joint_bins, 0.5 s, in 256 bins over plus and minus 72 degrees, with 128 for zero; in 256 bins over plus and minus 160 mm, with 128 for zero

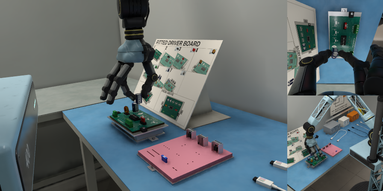R joints -12 42 46 113 -43 44 -103, 470 437 891, -1 -1 -100, -99 -12 1, 18, tips 0 -22 176, 30 110 167, 0 20 178, -30 110 167. Torso joints 489. Camera 210 -304 1098, 34 90 -27, 93 -37 -7

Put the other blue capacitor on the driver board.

127 134 128 127 119 127 113 5 128 128 128 128 128 128 128 128 128 128 128 128 128
